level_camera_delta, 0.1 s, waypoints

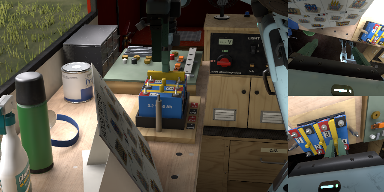R 63 508 1450, 1 100 0, 16 0 99, 13. L 34 325 1060, 0 100 0, 17 0 99, 110. Base. Camera 669, -1 39 92, 100 2 0

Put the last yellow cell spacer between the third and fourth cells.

R500523500500501501487 L500500500500500500500 B500500500
